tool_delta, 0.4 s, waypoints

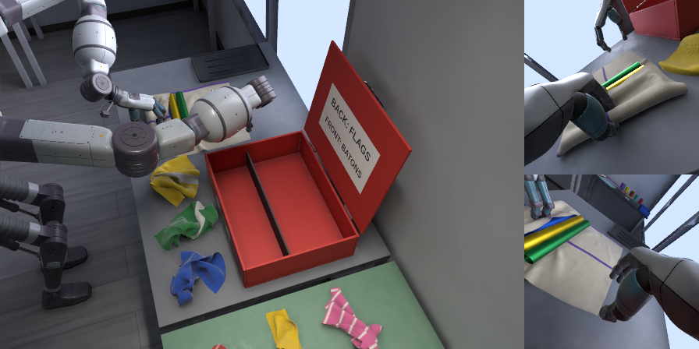R -65 1181 1207, 0 100 1, -32 -1 95, 70, tips 21 13 153, 30 103 155, 6 103 155. L -418 1227 1227, 13 99 5, -94 14 -32, 31, tips 21 -32 153, 30 -83 155, 6 -84 154. Base. Camera 1254, 0 78 63, 100 0 0

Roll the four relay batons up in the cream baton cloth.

R500500500500500500501t500500500i500500500m500500500 L500493485500500500486t501481495i500512497m500506498 B500500500
